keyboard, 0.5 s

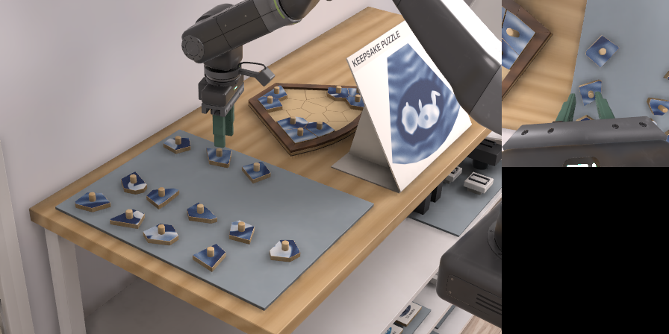R -46 818 1410, 0 100 1, -31 1 -95, 37. Base. Camera 874, 0 53 85, 100 -1 0

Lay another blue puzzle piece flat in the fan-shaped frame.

> a8 f7 s9 e1
